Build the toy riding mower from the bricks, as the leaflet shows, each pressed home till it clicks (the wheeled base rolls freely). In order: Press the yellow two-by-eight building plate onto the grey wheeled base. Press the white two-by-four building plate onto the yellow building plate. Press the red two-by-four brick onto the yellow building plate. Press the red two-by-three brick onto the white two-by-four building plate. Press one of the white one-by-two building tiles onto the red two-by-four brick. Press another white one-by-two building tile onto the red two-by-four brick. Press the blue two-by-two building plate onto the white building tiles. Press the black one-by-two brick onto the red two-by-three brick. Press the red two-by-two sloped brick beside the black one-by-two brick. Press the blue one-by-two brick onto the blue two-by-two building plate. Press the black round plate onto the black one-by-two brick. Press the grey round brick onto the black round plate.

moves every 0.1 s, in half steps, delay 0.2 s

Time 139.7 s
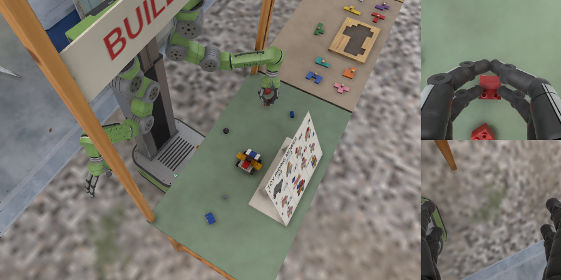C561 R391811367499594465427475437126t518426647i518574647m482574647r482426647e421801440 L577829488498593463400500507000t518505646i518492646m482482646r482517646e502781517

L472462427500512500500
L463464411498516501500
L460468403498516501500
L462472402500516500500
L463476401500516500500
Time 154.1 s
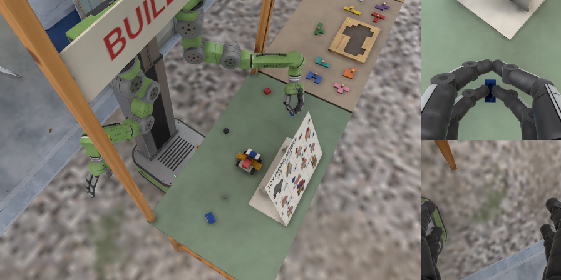C561 R391811367499594465427475437126t518426647i518574647m482574647r482426647e421801440 L607824469509579439401500486000t518508646i518495646m482491647r482509647e524774514

L429478425498468501500t500498499
L431482424498468501500e424512493
L431484424498468501500e435522495
L429486425497468500500t500498499e442520497
L429488425499468498500
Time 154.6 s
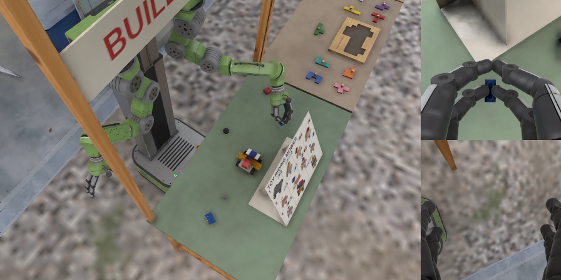C561 R391811367499594465427475437126t518426647i518574647m482574647r482426647e421801440 L589818449526579445409500458000t518508646i518495646m482491647r482509647e501777511

L429492425500468500500
L429494425498468501500
L431496424498468501500
L430502427498468501500
L440506437500472500500
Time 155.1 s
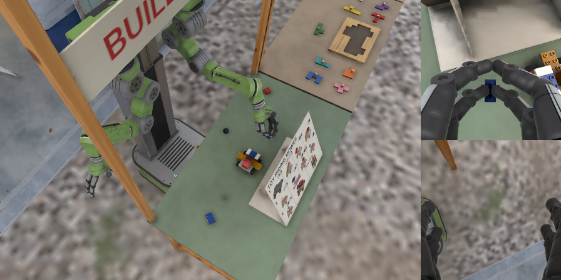C561 R391811367499594465427475437126t518426647i518574647m482574647r482426647e421801440 L571815429542579455426501433000t518508646i518495646m482491647r482509647e490779510

L452510451500478500500
L468514466498486501500
L481516484498494501500
L492510496
hold
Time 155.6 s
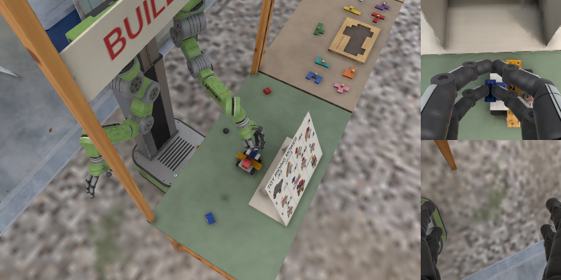C561 R391811367499594465427475437126t518426647i518574647m482574647r482426647e421801440 L557817414551579465443501418000t518508646i518495646m482491647r482509647e489779503

hold
hold
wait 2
L501498504
hold
hold
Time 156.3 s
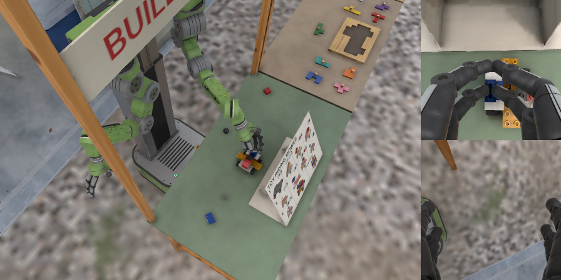C561 R391811367499594465427476437126t518426647i518574647m482574647r482426647e421801440 L556819413551579465443500417000t518508646i518495646m482491647r482509647e489779502

hold
L502502499503500505500
L503506498507500510500
L503506498
L500508500
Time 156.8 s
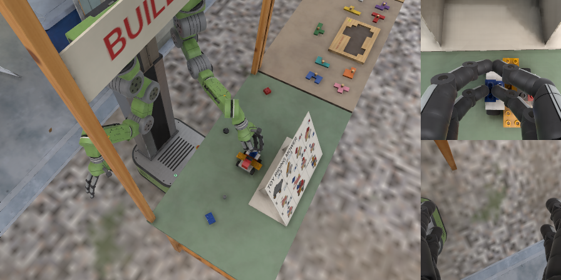C561 R391811367499594465427476437126t518426647i518574647m482574647r482426647e421801440 L556819413550580466444500417000t518508646i518495646m482491647r482509647e489779502

L500508503
L500504503
L500502503
hold
hold
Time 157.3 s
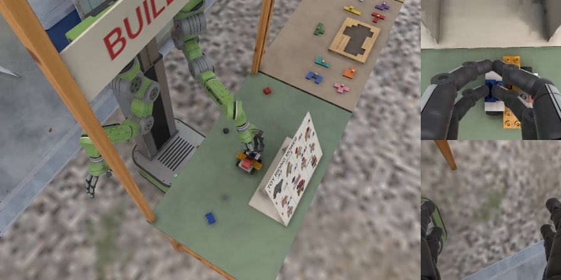C561 R391811367499594465427476437126t518426647i518574647m482574647r482426647e421801440 L557821413547582468443500418000t518508646i518495646m482491647r482509647e491778500

L500506503
L500510503
Le502520496
hold
Le502512496
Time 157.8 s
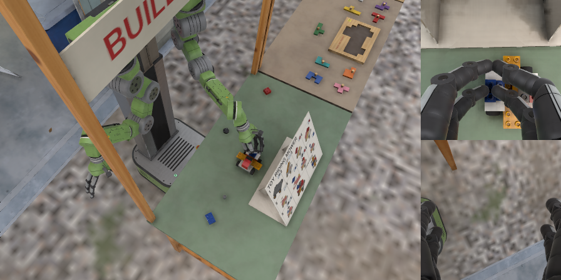C561 R391811367499594465427476437126t518426647i518574647m482574647r482426647e421801440 L557822413547582468443500418000t518508646i518495646m482491647r482509647e490778500

hold
hold
L501498502r500494497
L501494502t500502499i500498499m500501498r500499498
L501492502500500500500t500510500i500489500m500492499r500508499
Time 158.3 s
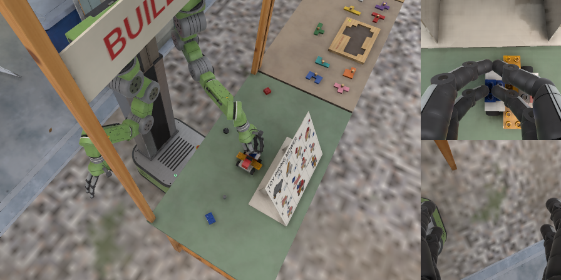C561 R391811367499594465427476437126t518426647i518574647m482574647r482426647e421801440 L557822413547582468443500417000t518508646i518495646m482491647r482509647e491780500

Lt500515501i500482501m500486500r500514500
L500496503t500513501m500486501r500514501
L498494504
L498488501r500504500
L497484500m500499500
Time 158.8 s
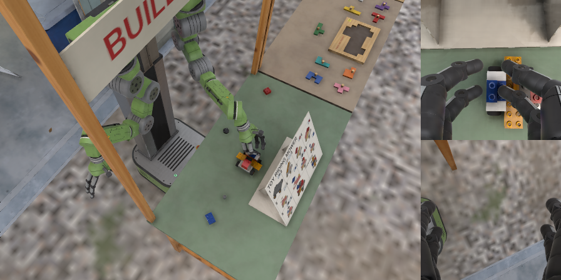C561 R391811367499594465427476437126t518426647i518574647m482574647r482426647e421801440 L557821413547582468443500418025t518521647i518480647m482480647r482520647e491780500

L493488493
L487494485
L485498479
L485500479
L489508488
